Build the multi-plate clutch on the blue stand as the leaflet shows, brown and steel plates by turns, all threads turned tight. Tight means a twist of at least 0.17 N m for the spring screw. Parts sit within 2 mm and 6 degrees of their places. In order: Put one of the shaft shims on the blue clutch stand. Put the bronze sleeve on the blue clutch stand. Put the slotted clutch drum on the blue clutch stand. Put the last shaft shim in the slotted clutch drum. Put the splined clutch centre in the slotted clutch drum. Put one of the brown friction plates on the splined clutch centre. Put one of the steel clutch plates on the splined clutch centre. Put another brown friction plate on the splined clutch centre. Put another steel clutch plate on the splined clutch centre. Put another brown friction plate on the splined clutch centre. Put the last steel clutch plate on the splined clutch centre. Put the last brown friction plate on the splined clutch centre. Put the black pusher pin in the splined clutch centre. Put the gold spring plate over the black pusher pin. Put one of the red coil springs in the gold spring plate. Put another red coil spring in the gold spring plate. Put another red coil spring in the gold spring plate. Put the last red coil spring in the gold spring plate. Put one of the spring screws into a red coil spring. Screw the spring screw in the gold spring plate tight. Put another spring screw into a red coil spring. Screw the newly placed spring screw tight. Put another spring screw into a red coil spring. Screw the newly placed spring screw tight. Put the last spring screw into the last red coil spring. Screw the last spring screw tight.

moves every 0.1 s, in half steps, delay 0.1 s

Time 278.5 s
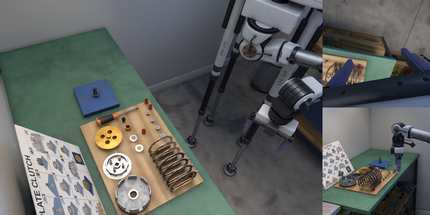C551 R599671361500600500582500442110e675631406

hold
B501502498
B504507491
B509514482
B514521474
B518527466
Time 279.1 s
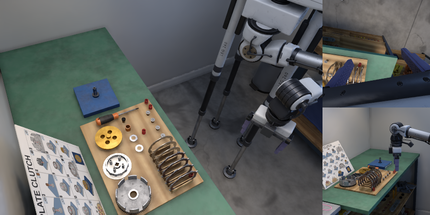C551 R594671357500600500579500439110e672631400

B522532459
B525536454
B527539451
B528540448
B528541447
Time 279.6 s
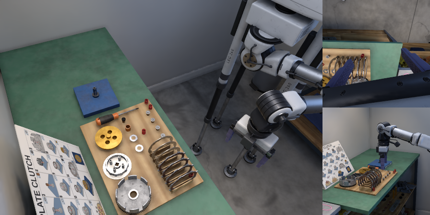C551 R578671347500600500569500428110e663631380

B527540448
B526538451
B524534456
B521530462
B517525468
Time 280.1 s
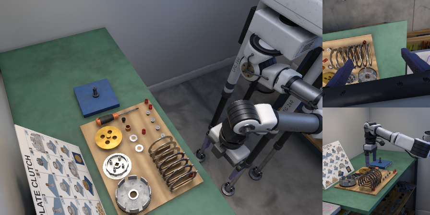C551 R557671339500600501556500417110e646631356

B512519476
B507512484
hold
hold
hold
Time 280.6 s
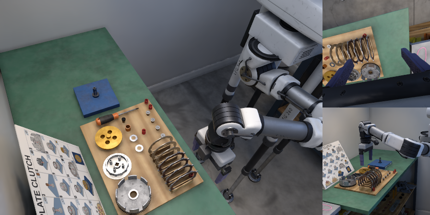C551 R550671337500600500550500414110e638631347

hold
hold
hold
R500490500e500490500
R500478500e500478500
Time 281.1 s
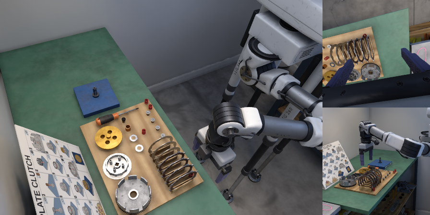C551 R550670337500600501551501414110e638630347

R500472500e500472500
R500480500e500478500
R500492500
hold
hold
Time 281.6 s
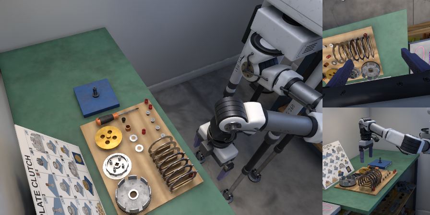C551 R550666337500600500551500414110e638626347

hold
R481506518500496500460
R458512537500490500460
R436520557500484500460
R423522568500482500500
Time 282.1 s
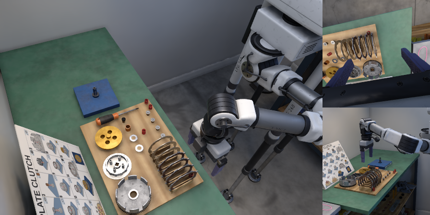C551 R542668343500600500556500417110e632625345

R419524571500480500500
R417524573500480500460
R419526574501480502460
R417526573501480502500
R419526571500480500500
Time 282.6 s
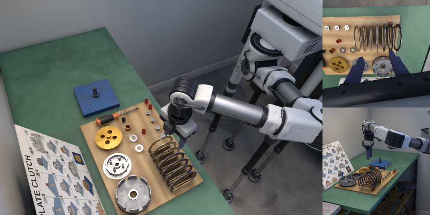C551 R521675362500600500570500428045e609622341

R417524573500480500500
R417524573500480503500
R417524573500480503500
R419524571500480500500
R420524570500480500500
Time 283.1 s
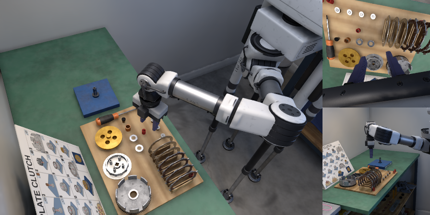C551 R501681379500600500581500441045e587621342

R431520558501484502500e419496527
R447516546501488502500e439498524
R472508526e467500514
Re488502504
hold
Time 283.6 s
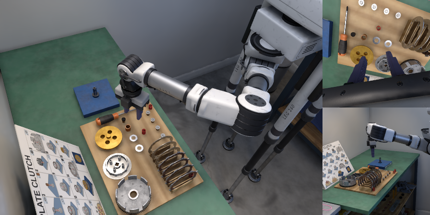C551 R488685391501600500587500450045e568621348

hold
R500526500500498500500
R500556500502494499500
R500582500504492499500
R500596500506492498500
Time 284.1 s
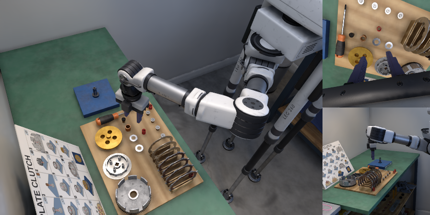C551 R488695391501600502588500453045e567626347

R500602500506492498500
R500600500506492498500
R500582500504494499500
R501560502
R500530500
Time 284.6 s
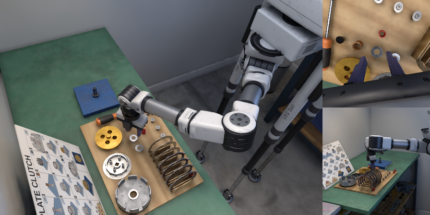C551 R488717391503600506591500458045e564638346

R500510500500500500500
hold
hold
R500514500502500499500
R502528499
R501536502
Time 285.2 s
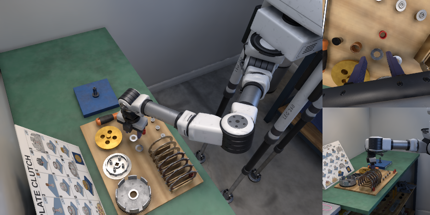C551 R488721391503600506591500458045e564641346

R501532502
R500520503
R500508500
hold
hold
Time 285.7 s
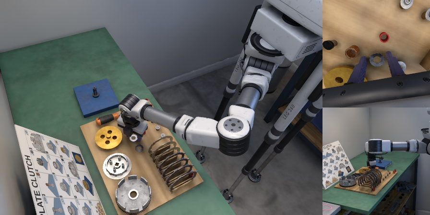C551 R488726391503600506591500458045e563643346

R500502500
R500504500
R500504500
R500504500
R500506500
R500506500
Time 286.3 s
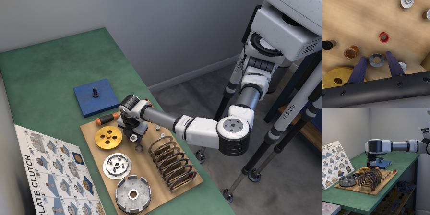C551 R488727391503600506591500458045e563643346

R500506500
R500500500
hold
hold
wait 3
R501500502501498502460
